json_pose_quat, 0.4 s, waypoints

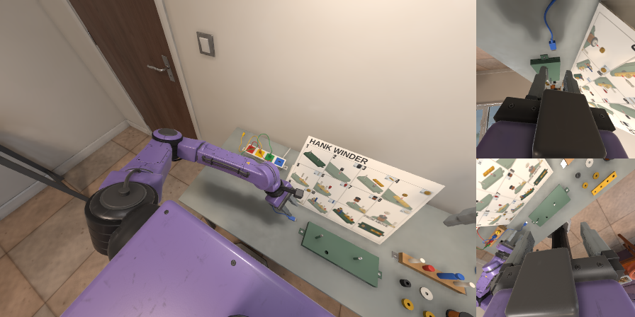R 380 -330 384, 0 0 -100, -48 -88 0, 94. L 381 -32 99, 8 -62 -78, 97 -13 21, 36. Base. Camera 111 38 712, 48 30 -82, 53 -85 0
{"right": {"position": [0.380, -0.330, 0.384], "rotation": [0.000, -0.968, 0.250, 0.000], "gripper": 0.094}, "left": {"position": [0.381, -0.032, 0.099], "rotation": [0.283, 0.733, 0.594, -0.175], "gripper": 0.036}, "base": [0.000, 0.000, 0.000]}

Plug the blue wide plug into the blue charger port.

{"left": {"position": [0.382, -0.053, 0.066], "rotation": [0.325, 0.604, 0.667, -0.290]}}
